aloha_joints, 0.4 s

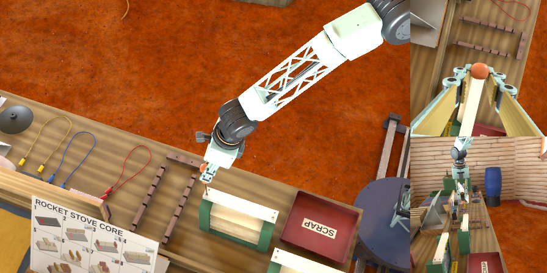R joints -38 49 83 -13 36 41, 823 555 384, 24 2 -97, 10 -100 0, 30. Torso joints 334. Base. Camera 539 1312 1822, 20 -51 -84, -93 -36 0
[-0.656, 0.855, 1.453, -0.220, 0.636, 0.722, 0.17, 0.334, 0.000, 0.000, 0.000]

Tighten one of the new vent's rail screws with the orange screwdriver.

[-0.610, 0.949, 1.215, -0.007, 0.974, 0.512, 0.12, 0.334, 0.000, 0.000, 0.000]
